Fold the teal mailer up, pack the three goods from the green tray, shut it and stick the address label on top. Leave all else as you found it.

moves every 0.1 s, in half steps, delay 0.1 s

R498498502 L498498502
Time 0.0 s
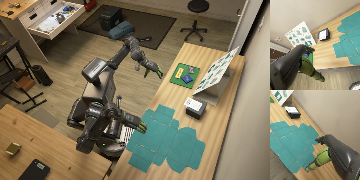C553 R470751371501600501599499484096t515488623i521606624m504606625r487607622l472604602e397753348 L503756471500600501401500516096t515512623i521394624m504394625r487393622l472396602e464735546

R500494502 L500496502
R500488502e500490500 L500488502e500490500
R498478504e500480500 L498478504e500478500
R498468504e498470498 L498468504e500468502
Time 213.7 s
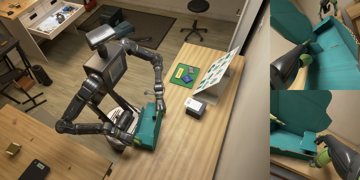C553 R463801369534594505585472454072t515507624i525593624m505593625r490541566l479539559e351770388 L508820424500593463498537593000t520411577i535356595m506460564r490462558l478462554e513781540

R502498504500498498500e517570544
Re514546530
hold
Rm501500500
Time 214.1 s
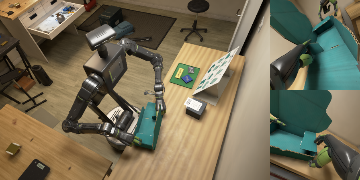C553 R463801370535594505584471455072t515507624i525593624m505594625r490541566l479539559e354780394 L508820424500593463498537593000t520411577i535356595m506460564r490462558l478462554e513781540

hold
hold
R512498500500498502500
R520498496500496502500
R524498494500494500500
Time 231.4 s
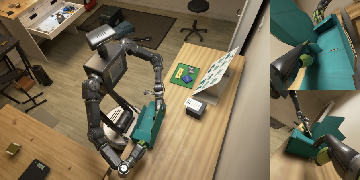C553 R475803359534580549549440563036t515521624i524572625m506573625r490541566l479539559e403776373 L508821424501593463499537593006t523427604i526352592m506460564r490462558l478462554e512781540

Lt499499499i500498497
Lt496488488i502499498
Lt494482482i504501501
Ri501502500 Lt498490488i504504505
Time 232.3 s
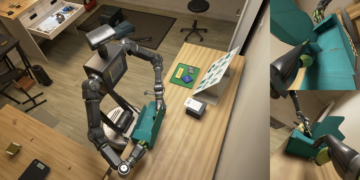C553 R475803359534580549549440563037t515521624i524572625m506573625r490541566l479539559e403776373 L508820424500593463498537593000t521420595i530353592m506460564r490462558l478462554e512781540

R500506506 L502502506i493499499
R502508508 L500494506t498499499i495497495
Ri500502500 L486480510t497499497i499496494
L470470516t497498495i505496494
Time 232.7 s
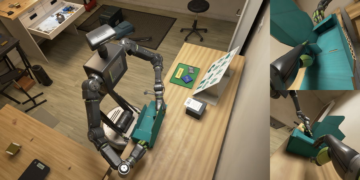C553 R475804359533580549550441563038t515521624i524574626m506573625r490541566l479539559e403776374 L508820425501593464498536593000t520420595i522352591m506460564r490462558l478462554e512781541

Ri499500500 L460472521t501500500i506500499
Ri499499500 L456474525500498500500t506503504i504504505
L462456525502488502500t508504506i501506509
Ri500498500 L472434524506474506500t507504505
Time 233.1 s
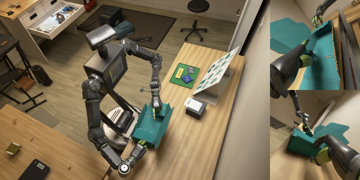C553 R475804359533580549550441563038t515521624i523575626m506573625r490541566l479539559e403776374 L500814429501594465498535593000t522420594i527352590m506460564r490462558l478462554e511783544

L476424522506468510500i499503504
Ri500498500 L476426520506468510500t502502502i500501501
Ri500497499 L478438514506468508500
L482452510504468506500i500501500
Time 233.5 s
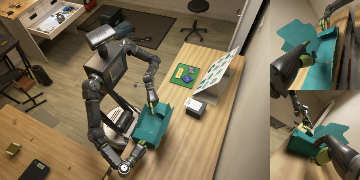C553 R475804359533580549550441563038t515521624i523574626m506573625r490541566l479539559e403776374 L494798434502595469472530591001t529424599i527356597m506460564r490462558l478462554e507787538

L484470504502466506500i500501501
L484484498502466506500
Ri501498500 L486494494500466506500
L490500492500466504500
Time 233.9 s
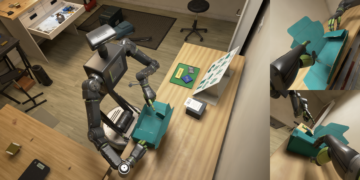C553 R475804359533580549550441563037t515521624i523573625m506573625r490541566l479539559e403776374 L491792434505596471451528583001t529425600i527357597m506460564r490462558l478462554e504790530

Ri501497500 L492502490500466504500e475512452
R498500504i500497500 L490504488498468504500e475510452
L492504486498466504500e471510452
L492504486500466504500
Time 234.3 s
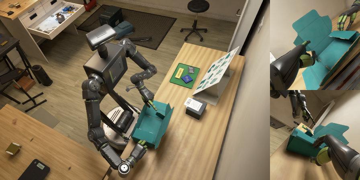C553 R475804359534580549550441563037t515521624i524573625m506573625r490541566l479539559e403776374 L489793431509596472428526565001t529425600i527357597m506460564r490462558l478462554e496794517

Ri500497500 L494504486500466504500
L494506486498470504500
L496502492498482502500
hold
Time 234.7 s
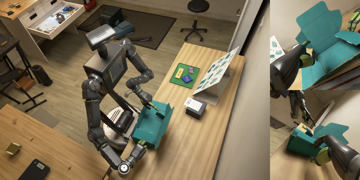C553 R475804359534580549550441563037t515521624i524573626m506573625r490541566l479539559e403776374 L488794427513596474414524546001t529425600i527357597m506460564r490462558l478462554e490795509

hold
Ri499496499
hold
Lt492509509i498506507
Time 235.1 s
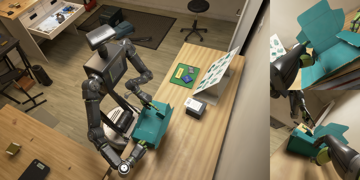C553 R475803359534580549550441563037t515521624i524572625m506573625r490541566l479539559e403776374 L488794427513596474414524545001t529425600i527357597m506460564r490462558l478462554e490795509

Lt488526519i497505506
Lt492525517i497505506
Lt497528514i498506506
Lt499537511i498507507
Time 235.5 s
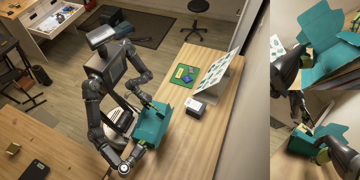C553 R475803359534580549550440563037t515521624i523572625m506573625r490541566l479539559e403776374 L488794427513596474414524545022t519448618i524362604m506460564r490462558l478462554e490795509

Ri500498500 Lt499542507i499509508
Lt498543501i499510507
Lt498538495i499509506
Lt498529494i499508505
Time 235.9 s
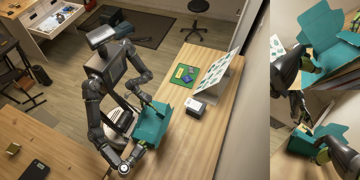C553 R475803359534580549550440563037t515521624i523572625m506573625r490541566l479539559e403776374 L488794427513596474414524545064t518496626i522374614m506460564r490462558l478462554e490795509

Ri501498500 Lt498518495i500506504
Lt499510496i500506504
Li500507504
Ri500498500 Li499509504
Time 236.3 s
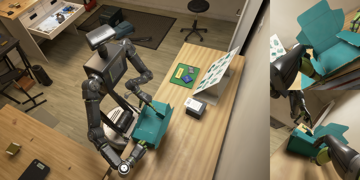C553 R475803359534580549550440563037t515521624i524572625m506573625r490541566l479539559e403776374 L488794427513596474414524545085t516521620i522382619m506460564r490462558l478462554e490795509

Li499508504
hold
hold
L498498504
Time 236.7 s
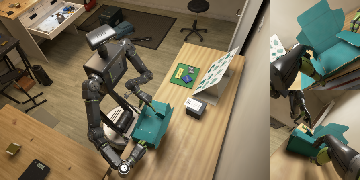C553 R475803359534580549550440563037t515521624i524572626m506573625r490541566l479539559e403776374 L488794427513596474414524545081t516522619i521391623m506460564r490462558l478462554e490795509

hold
hold
hold
Ri499498500 Lt517510494
hold
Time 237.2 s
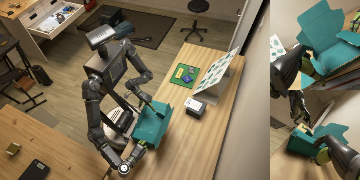C553 R475803359534580549550440563037t515521624i524572626m506573625r490541566l479539559e403776374 L488794427513596474414524545081t516522619i521392623m506460564r490462558l478462554e490795509

Lt515509494
hold
Ri500499499 Lt503501499
hold
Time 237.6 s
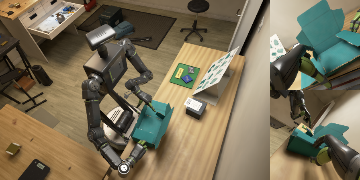C553 R475803359533580549550440563037t515521624i523572625m506573625r490541566l479539559e403776374 L488794427513596474414524545092t535533612i521392623m506460564r490462558l478462554e490795509

hold
hold
hold
L516502500504496506500
Ri500498501 L532506496506492514500
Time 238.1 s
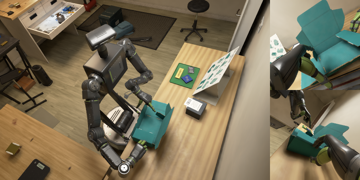C553 R475804359533580549550441563037t515521624i523572625m506573625r490541566l479539559e403776374 L488794427513596474414524545091t535532612i521392623m506460564r490462558l478462554e490795509

L536508494506490516500
L534510494506492514500
Ri500498500 L534514494506492510500
L530514494504492508500
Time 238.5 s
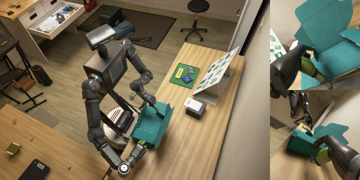C553 R475803359534580549550440563037t515521624i524573626m506573625r490541566l479539559e403776374 L496797426503598480409511540091t535532612i521392623m506460564r490462558l478462554e490794507

L518508498
L506502502500498502500
hold
Ri500498499
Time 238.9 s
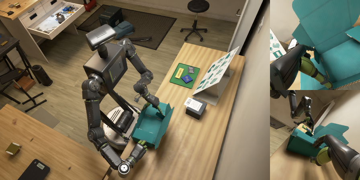C553 R475803359534580549550440563037t515521624i524573626m506573625r490541566l479539559e403776374 L499799425501598482407508537091t535532612i521392623m506460564r490462558l478462554e490794507

hold
L494502506
L490508510
L490512510
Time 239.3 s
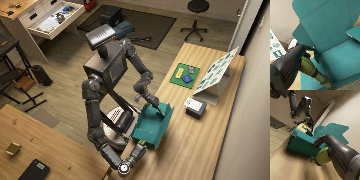C553 R475804359533580549550441563037t515521624i524572625m506573625r490541566l479539559e403776374 L499799425501598482407508537091t535532612i521392623m506460564r490462558l478462554e490794507

L492512508e502504508
L494510506
Li501503501
Li500501500
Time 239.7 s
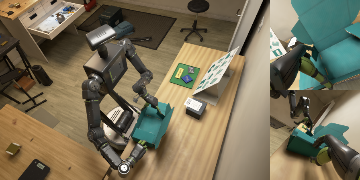C553 R475804359534580549550440563037t515521624i524572625m506573625r490541566l479539559e403776374 L497802426501598481407508537092t536532612i521391623m506460564r490462558l478462554e490795509

Lt499500500i500499500
Ri500498500 L500496502t499499501i500499500
L502484500500498500500t502498501
L504474496500494500500e514482480
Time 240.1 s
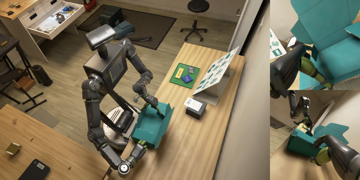C553 R475804359534580549550441563037t515521624i524572625m506573625r490541566l479539559e403776374 L497801426501598482407508536091t535532613i522391623m506460564r490462558l478462554e490795508

L510474492500488502500t500501499e524470472
L516478488500484502500e524468470
Ri500498501 L512486492500488502500e514478478
hold
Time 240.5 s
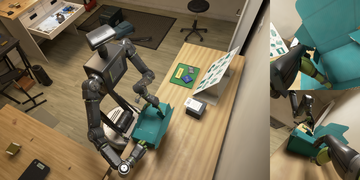C553 R475804359534580549550440563037t515521624i524573625m506573625r490541566l479539559e403776374 L500797424501598482404506527092t535533612i522392623m506460564r490462558l478462554e494789503

hold
hold
Ri499498499 Li500494497m500502506
Lm500499509
Lm501499509
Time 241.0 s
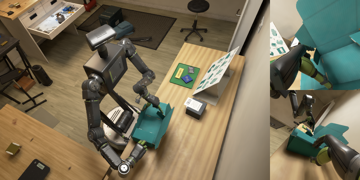C553 R475803359534580549550440563037t515521624i524573626m506573625r490541566l479539559e403776374 L500796424501598482404506527092t535533612i522390623m506461567r490462558l478462554e494789503

Lm500498510
Lm500497510
Lm499497510
Lm499496510
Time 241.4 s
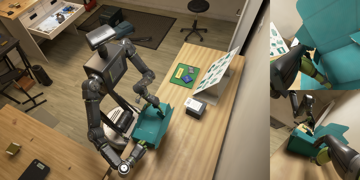C553 R475803359533580549550440563037t515521624i523573625m506573625r490541566l479539559e403776374 L500797424501598482404506527093t535533612i521390622m506459579r490462558l478462554e494789503

Ri500498499 Lm499495510
Lm500494509
Lm500493509
Lm500492509
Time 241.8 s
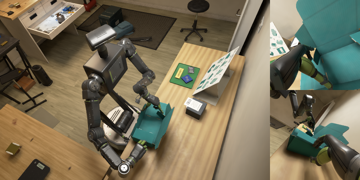C553 R475804359533580549550441563037t515521624i523572625m506573625r490541566l479539559e403776374 L500797424501598482404506527096t535533612i521390622m505452593r490462558l478462554e494789503

Ri500498500 Lm500491509
Lm500505502
Ri500499501 Lm500503503
Lm499489507
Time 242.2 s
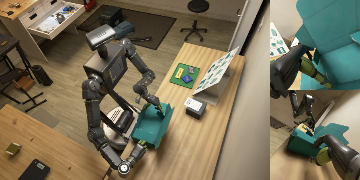C553 R475804359533580549550441563037t515521624i524572625m506573625r490541566l479539559e403776374 L500797424501598482404506527096t535533612i521390622m505448601r490462558l478462554e494789503

Lm500489508
Lm500489507
Lm500487506
Lm500487506
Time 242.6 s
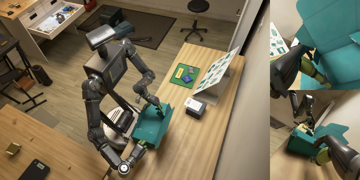C553 R475803359533580549550440563037t515521624i524573626m506573625r490541566l479539559e403776374 L500797424501598482404506527096t535533612i521390622m505437610r490462558l478462554e494789503

Lm500486505
Lm500490504
Ri500498500 Lm500492503
Lm500495503
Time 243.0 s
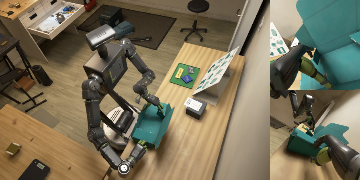C553 R475803359533580549550440563037t515521624i524573626m506573625r490541566l479539559e403776374 L500797424501598482404506527096t535533612i521389622m505421617r490462558l478462554e494789503

Lm500496503
Ri500498499 Lm499496503
Lm499499503
Lm500496503
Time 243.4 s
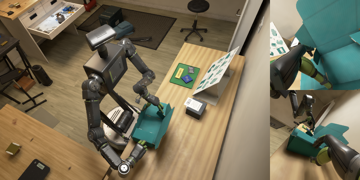C553 R475803359533580549550440563037t515521624i524573625m506573625r490541566l479539559e403776374 L500797424501598482404506527096t535533612i521389622m504414621r490462558l478462554e494789503

Lm500495502
Lm500494502
Lm500496502
hold
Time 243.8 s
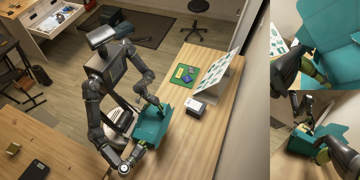C553 R475804359533580549550441563037t515521624i524573625m506573625r490541566l479539559e403776374 L500797424501598482404506527096t535533612i521389622m504408624r490462558l478462554e494789503

Ri500498500
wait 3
L498500514494502504500
L496504526488502508500
L496510526486502510500
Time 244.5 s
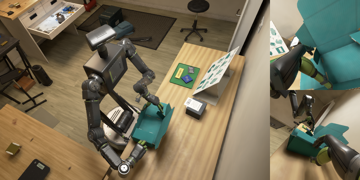C553 R475804359534580549550440563037t515521624i524573625m506573625r490541566l479539559e403776374 L499797426498597478404504528096t535533612i521389622m504407625r490462558l478462554e494792507

Ri500498500 L494516520486502510500
L492516506490502506500
L490512492496502504500
L488506484498500502500i501496498
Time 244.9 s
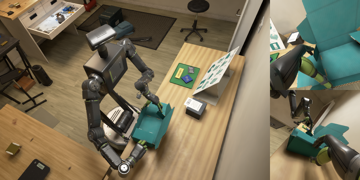C553 R475803359534580549550441563037t515521624i524572625m506573625r490541566l479539559e403776374 L498800427493595471404502529096t535533612i521389622m504407625r490462558l478462554e492795513

L488502480i501493497
L492498488i502493497
Ri500498500 Li502493497
hold
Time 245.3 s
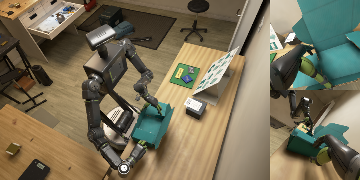C553 R475804359534580549550440563037t515521624i524573625m506573625r490541566l479539559e403776374 L496801424492595471404501529096t535533612i523382619m504407625r490462558l478462554e491795510

Li499502501
Li499503502
L498496502i498504502
L496490504i498506503
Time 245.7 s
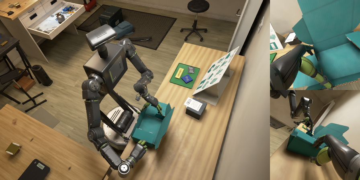C553 R475803359534580549550440563037t515521624i524572625m506573625r490541566l479539559e403776374 L496800424492595470404501529096t535533612i522384620m504407625r490462558l478462554e491795510

L492486504i498508503
L492490500i499505502
L494496496i501499500
Li501495499
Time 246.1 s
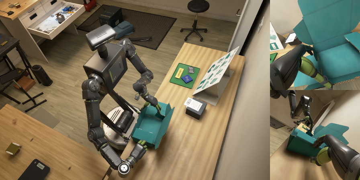C553 R475803359534580549550440563037t515521624i524572625m506573625r490541566l479539559e403776374 L495799424492595470404501529096t535533612i520390622m504407625r490462558l478462554e490795509

hold
hold
L500502502500498500500
L500506500500496500500
L500508500500496500500
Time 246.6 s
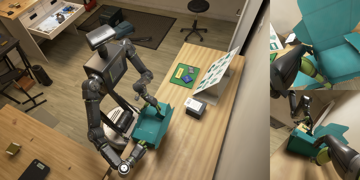C553 R475803359534580549550440563037t515521624i524572625m506573625r490541566l479539559e403776374 L495799423493595470404501528096t535533612i521387621m504407625r490462558l478462554e490795508

L500510500500496500500i501497499
L498510502i501495498m500499500
L496510504i500494497
Li498495497
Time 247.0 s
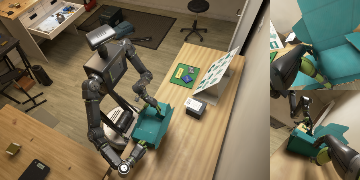C553 R475803359534580549550441563037t515521624i524572625m506573625r490541566l479539559e403776374 L495801423494595470403502526096t535533612i524385620m504407625r490462558l478462554e489795508

L498504504i496496497m500500499
Li493498498m501501499
Li492498498m501502499
L500502504500498502500i491498498m502504500e506496498
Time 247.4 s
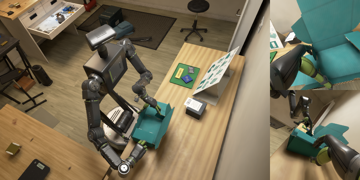C553 R475803359534580549550440563037t515521624i524572625m506573625r490541566l479539559e403776374 L494802423494595470404502526096t535533612i523382619m503405624r490462558l478462554e489795508

Ri499498500 L498498504500490502500i491498498m503505501e512488490
L496496504502484502500i491498498m504506502e512484482
L494500504502486502500m504505503e508486484
Ri500501500 L494506502500490502500i501500500m503502502
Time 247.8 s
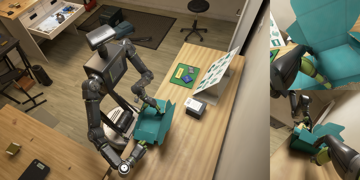C553 R475804359533581549550441563036t515521624i523570625m506573625r490541566l479539559e403776374 L494801423496595470402502518096t535533612i517382618m506410626r490462558l478462554e491793506

L496506502500494502500i507502501m501497501e502496496
Ri501502500 L498504504i510503502m499493498
Ri501502500 Li510503502m496491497
Ri501503500 Li507499500m494493496
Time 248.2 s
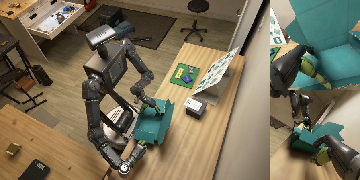C553 R475804359533581549550441564036t515521624i524571625m506573625r490541566l479539559e402776374 L493803423496595470401501516096t535533612i527386621m505405625r490462558l478462554e492792506

Li498500500m497498498
Li494500500m501502500
Li494500500m503504502
Li496499500m504506503
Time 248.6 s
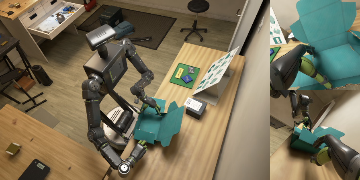C553 R475804359533581549550441564037t515521624i524573625m506573625r490541566l479539559e402776374 L493803423496595470401501516096t535533612i525387621m502403624r490462558l478462554e492792506

Li494498498m505509503
Li491496497m505510502
Li490494496m505511501
Li490497498m505508499
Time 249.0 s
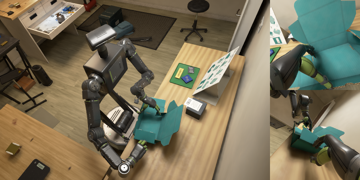C553 R475804359533581549550441564037t515521624i524573625m506573625r490541566l479539559e402776374 L493802423496595470401501516096t535533612i520384619m506413627r490462558l478462554e492792506

Ri500500501 Li493504502m503499498
Li500507504m499491497
R496496496 L498494504i505507504m496490498
R492496484i500500499 L498484504i509508504m496487499e510490492
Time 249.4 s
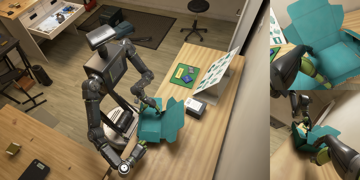C553 R475804359533581549550441564037t515521624i524573626m506573625r490541566l479539559e403776374 L493802423496595470401501516096t535533612i519386621m505411624r490462558l478462554e492792506

R488492474 L496474502i509506503m494484499e516482486
R486488472 L494470502i504500500m497491501e516480484
R484484476 L492472504i498495498m501502501e514482484
R480482480 L488472504i496495498m503508502e512482484
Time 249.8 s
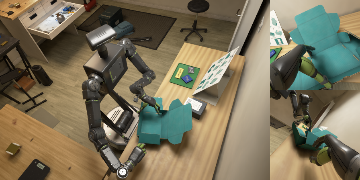C553 R472802353533580549550441563037t515521624i524573625m506573625r490541566l479539559e405772371 L492797423496595470401501516096t535533612i526390623m501399625r490462558l478462554e495789503

R480478482 L480466496496504500500i497495498m503507501e538454483
R482478484 L476466490494506498500i498498499m501504500e586394479
R486482488 L490480504500500500500e606350483
R492488494 L506494516504494502500e570386493
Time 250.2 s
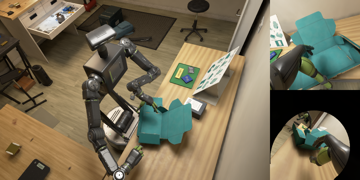C553 R469799349534580549550441563037t515521624i524573625m506573625r490541566l479539559e405769370 L488791421497595468402503518096t535533612i522386621m504406625r490462558l478462554e505777500

hold
hold
hold
R498496504
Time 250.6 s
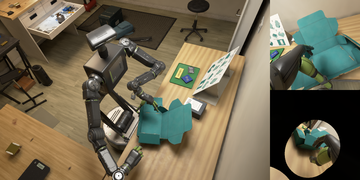C553 R468798348533581549550441563037t515521624i524573625m506573625r490541566l479539559e405768369 L489791423496595469401501515096t535533612i522386621m504407625r490462558l478462554e514763499

hold
R486484506t500498500i500501500m500501500 L502496506500502500500
R456460515e436500497 L502494512500504498500e510486506
R432440523500502502500t500499500 L498492516500506498500e514478508
